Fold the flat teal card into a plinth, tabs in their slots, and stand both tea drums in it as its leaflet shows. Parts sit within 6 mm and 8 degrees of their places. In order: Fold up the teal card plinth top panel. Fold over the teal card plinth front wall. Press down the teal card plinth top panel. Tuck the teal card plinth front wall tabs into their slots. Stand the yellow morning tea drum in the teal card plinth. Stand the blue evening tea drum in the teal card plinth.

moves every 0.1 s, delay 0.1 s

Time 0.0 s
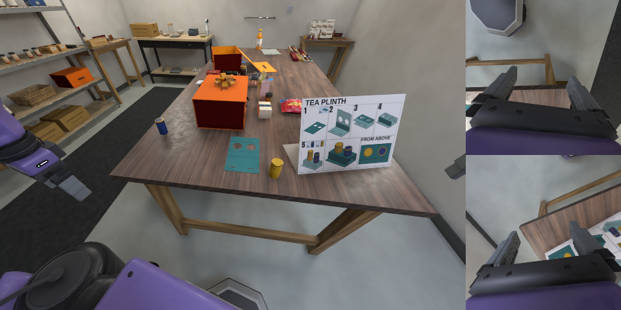C545 R637572302500600500406500535094e622543224 L396586306500600500406500535094e376565232

hold
B504500502
B515500507
B531500513
B545501520
B556501525
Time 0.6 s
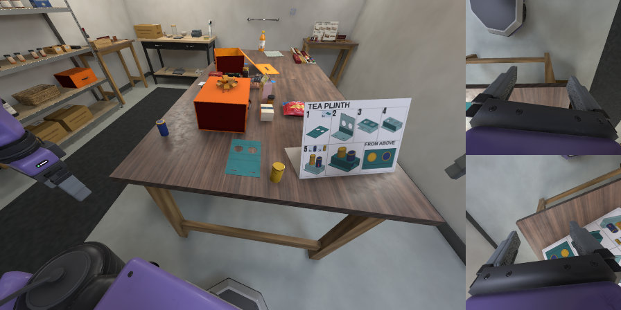C545 R637572303500600501406500535094e621543220 L396586306500600500406500535094e375565232

L501501504 B562502528
R499500502 B564502527
B561501526
B553501521
B542501518
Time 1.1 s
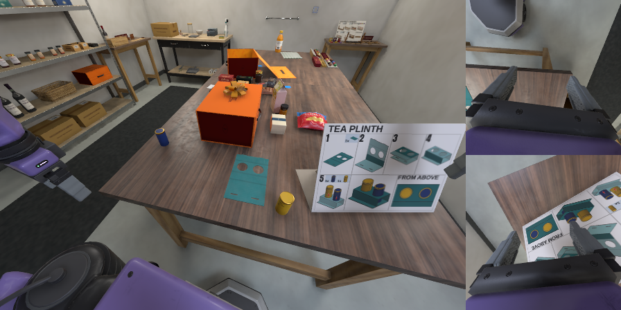C545 R637572302500600500406500535094e621542220 L396586306500600500406500535094e375565230

R500499497 B527500514
B512500504
R499497494
hold
hold
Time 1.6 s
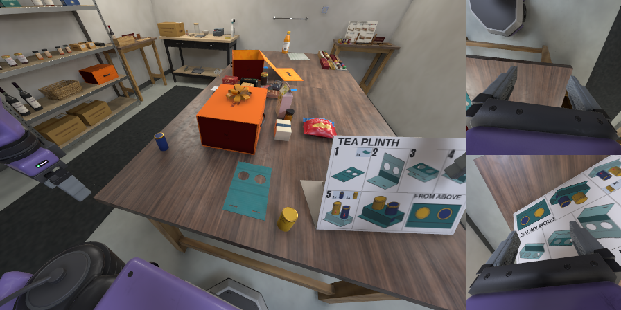C545 R637572303500600500406500535094e622543225 L396586306500600500406500535094e376565233

hold
hold
hold
hold
hold
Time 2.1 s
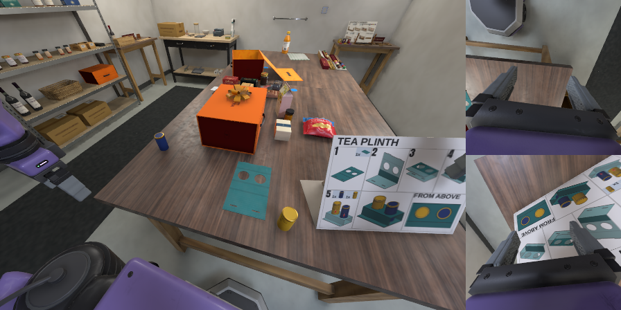C545 R637572302500600500406500535094e622543224 L396586306500600500406500535094e376565232

hold
hold
hold
L500500500
hold
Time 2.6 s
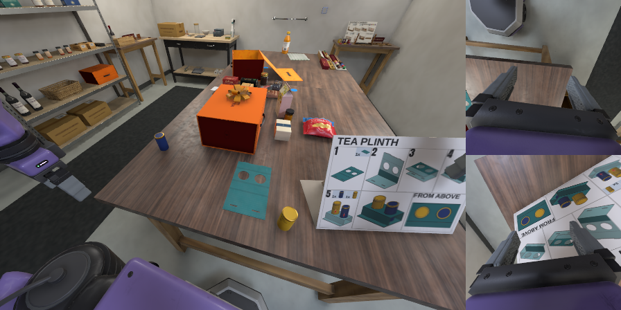C545 R637572302500600500406500535094e622543224 L396586306500600500406500535094e376565232

R496500500500498500466 L502501502501502500460
R480501499500488500500 L512503509504510499460
R460502497500477500500 L523506517508520497460
R439502495500465500500 L535509525513530496460
R425502494500458500500 L543511531516537495460
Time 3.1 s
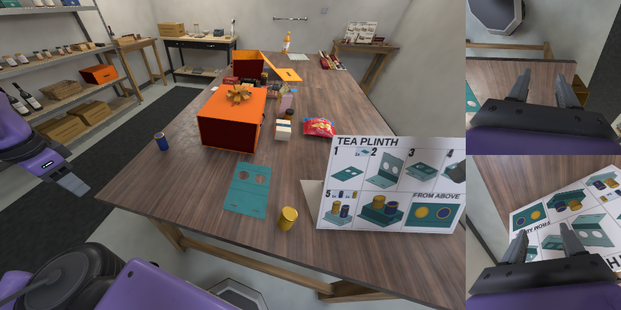C545 R628573302500600500402500518060e622543222 L401587310502600506413499549018e374569236

R417502494500453500500 L548512534518541494482
R414503493500451500500 L551512535519543494500e494528532
R413504493500451501500 L553511535519544494500e495524530
R413504494499450501500 L554511535519544493500e496520527
R413506497499450501500 L555511533519544493500e497516526
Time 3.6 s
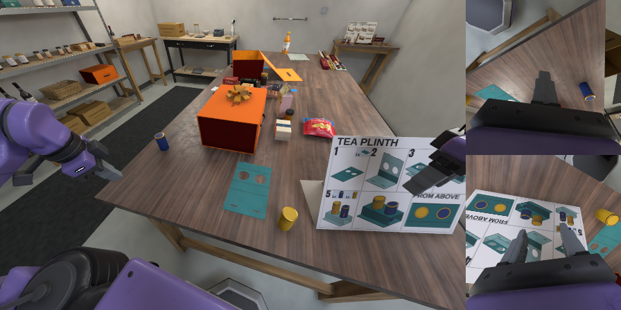C545 R597574300501600501409501458060e621541222 L419592323518596523450488586000e371580247

R413507501499449501500 L555511531519544493500
R413510507500449501500 L555511527519544493500
R414513512500449501500 L556511522519544493500
R416516518500449501500 L558512515519544493500
R418518523500449501500 L560512508520544493500
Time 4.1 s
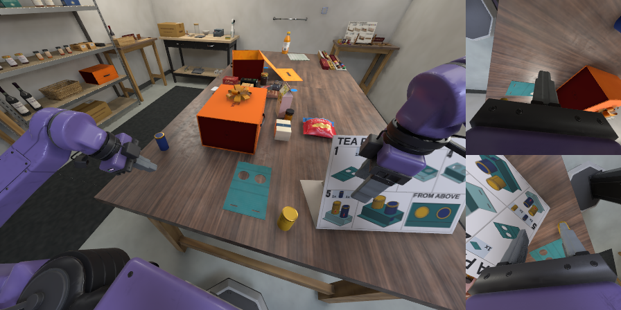C545 R562578303501600500460501408060e614536236 L442596333543586528507466594000e370583257

R420520528500449501500 L561513501520544493500
R421522532500449501500 L561512497519544493500
R423525536500449501500 L561512494519544493500
R427528540500449501500 L561512492519544493500
R436534547500448501500 L561513491519544493500
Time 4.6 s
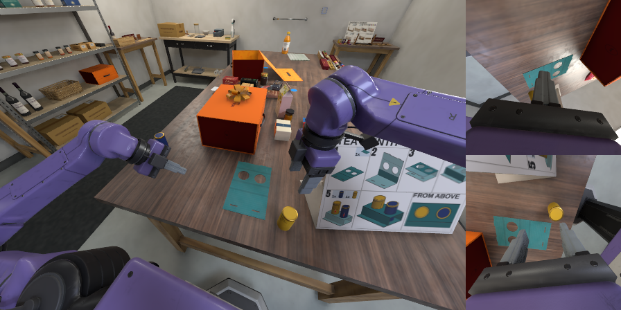C545 R534586316501600500524499403060e598534258 L465601332563576517551444565000e371584267

R447540553500447502500 L560515491519544493500
R460546560501448502500 L557518490519544493500
R471551563501448501500 L553523489519544493500
R480557561501449501500 L548529487518543493500
R485561556501451501500 L542533487517542493500
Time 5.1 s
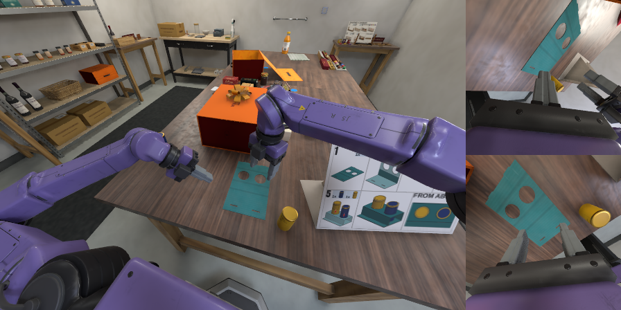C545 R520604337500600499580499439060e579543276 L486609327572569494569429514000e375578284

R490558546501457501500 L534533488515536494500
R493550535502465501500 L527529489513530495500
R497534523502477500500 L517519492
L509511495505510498500
hold
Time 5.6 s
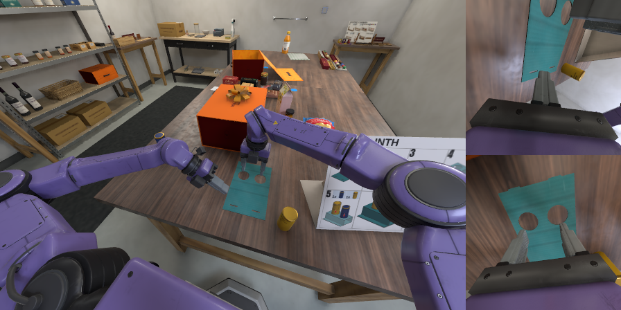C545 R518619348500600499596500472060e570555283 L494617324572567481565426483000e381574295

hold
hold
hold
R501512501 L504511500
R502522502 L508522500
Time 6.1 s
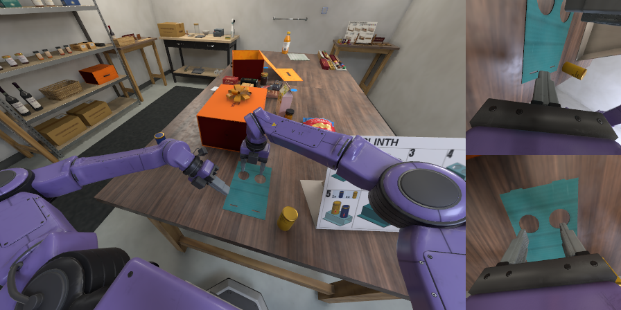C545 R518620349500600500596500473060e570555283 L495618324572567481564426482000e381574296

R502528502 L510529500
R502527502 L509528500
R501522502 L506524500
R500519500500500500486 L502520499
R500512499 L501515499
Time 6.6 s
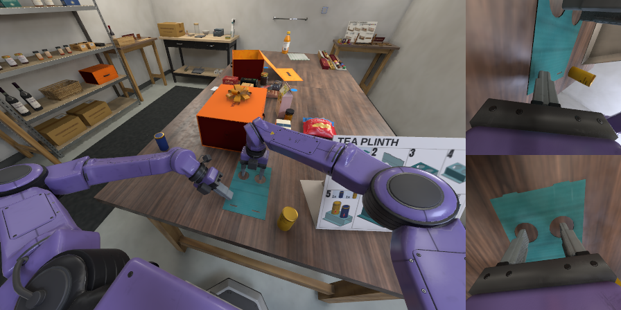C545 R518630350500600500596500473046e570560284 L498629324572567480564426482000e384575300

R500508499 L500511500
L500508500
hold
hold
R501501501500500500460
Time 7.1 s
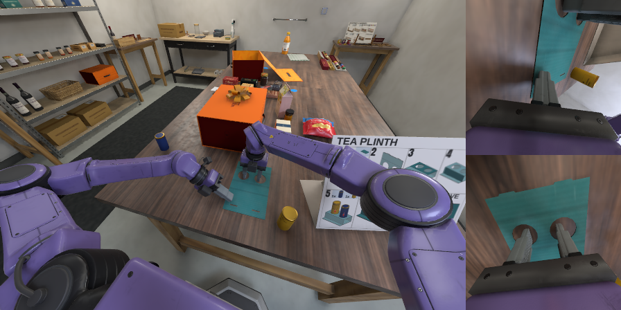C545 R518631350500600500596500473046e570562285 L498629325572566481564425481000e384575301

R500501501500500500460
R500501501500500500463
hold
R500501501
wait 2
R500497501506500498500
R500492501514500496500
R500484499525500493500
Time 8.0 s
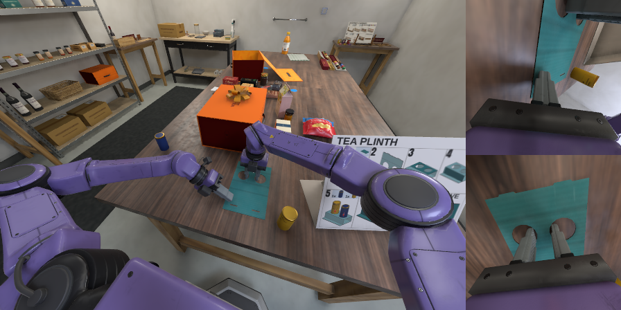C545 R519630350502600505596500473032e571560285 L497629325573566481563425482000e384575300

R499477497534500491500
R498472493542500488500
R497470488547500487500
R495470483550499486500
R494472480549499487500
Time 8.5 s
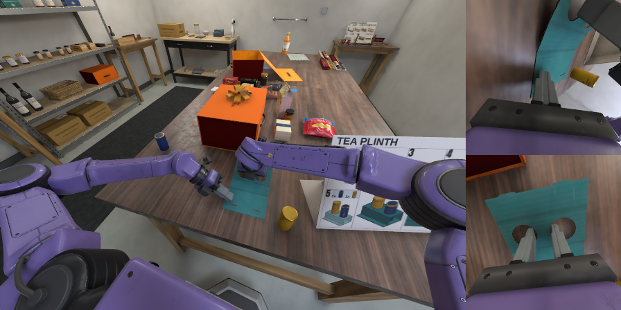C545 R518621347517581556596500472031e576545278 L498629325573566481563425481000e384575300

R493477479544498488500
R493483481537498490500
R495489485527498493500
R496494491517499496500
R498497495
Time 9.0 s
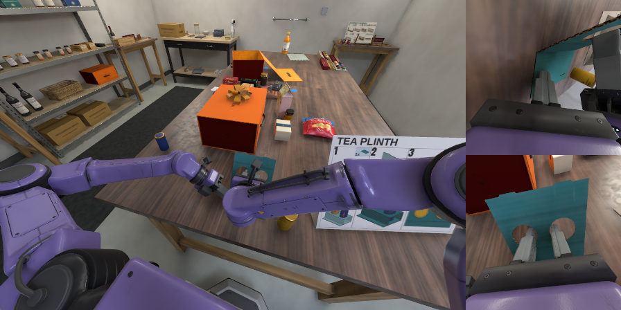C545 R516614340524543587596500473031e562534274 L498629325573566481563425481000e384575300

R499499498503500499525
hold
hold
hold
R500500502499501501500
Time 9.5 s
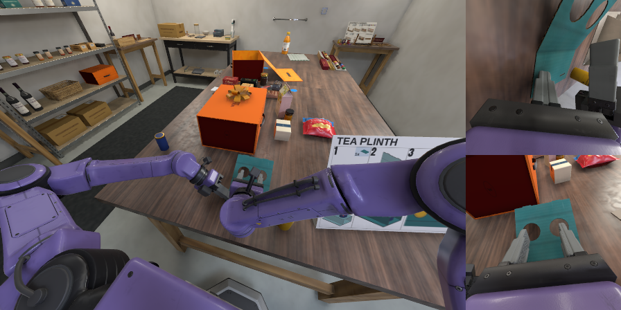C545 R516614340525540588596500473056e560534274 L498629325573566481563425481000e384575300

R503496508497508508500
R506491515495516516500
R509486522492525524500
R511483526489531529460
R511482529488534533460
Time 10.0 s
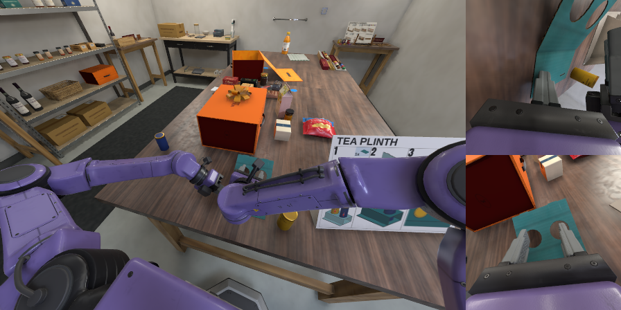C545 R518610346534554577584519449034e566537276 L498629325573566481563425481000e384575300

R511484530487536535460
R511488532487536535481
R510492534487536535500
R509496535488536535500
R508499536488536535500
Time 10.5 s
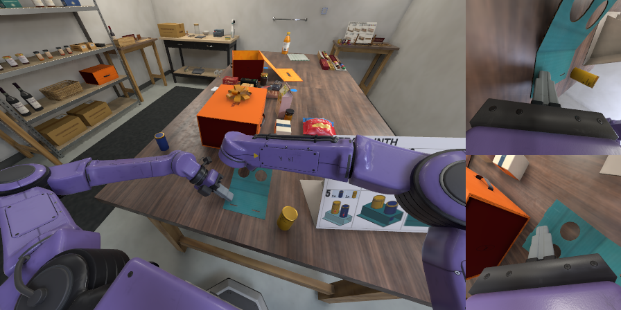C545 R522605356534578552544535417000e570546280 L498629325573566481563425482000e384575300

R508502537488536535500
R508506537488536534500
R506513535488534532500
R505523530490530529500
R503538521493521521500
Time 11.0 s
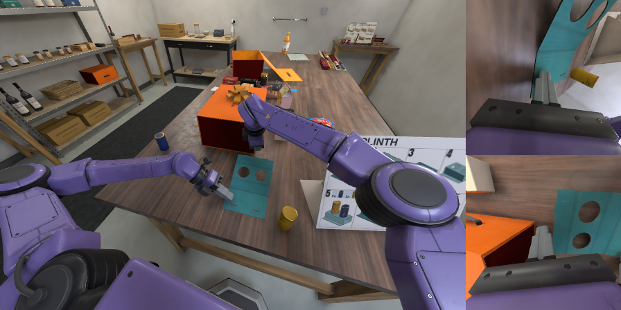C545 R524608369514596526487527405000e563559285 L498629325573566481563425482000e384575300

R502551511
R500557504499505505500
R500555501
R499540500
hold
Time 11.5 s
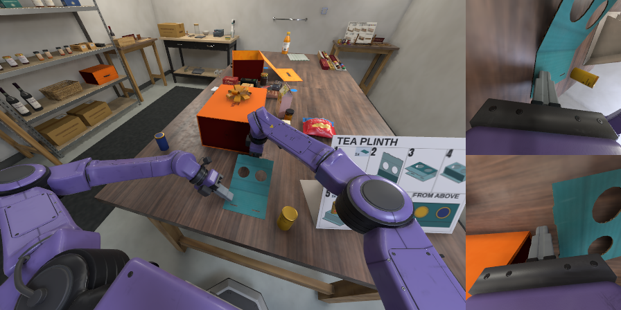C545 R525628371506597522474522406000e563570287 L498629325573566481563425482000e384575300

hold
hold
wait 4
R500501502
hold
hold
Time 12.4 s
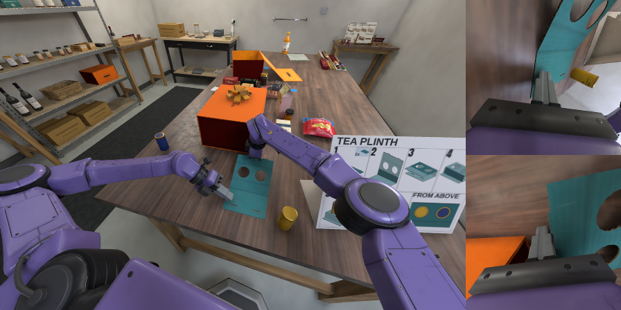C545 R525629372506597522474523406000e563572287 L498629325573566481563425482000e384575300

hold
hold
R496484487497500501500
R492468472493500502500
R488457457490500503500
R486459447487500503500
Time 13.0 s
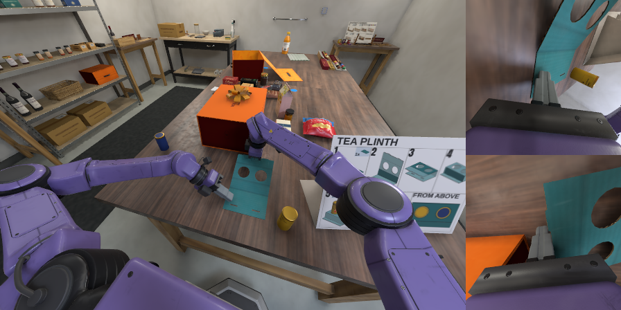C545 R523622366504598518474518405000e567567286 L498629324573566481563425482000e384575300

R484469442485500504500
R483479441484500504515
R485484447488500503500
R486489451492500502529
R488493455
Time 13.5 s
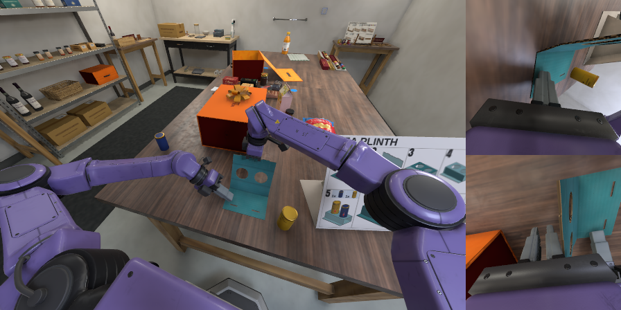C545 R518613347500600503473503404028e575560284 L498629325573566481563425482000e384575300

R488496457498500500525
R489499459
R489501460499500500519
R489505460
R489510461499500500510
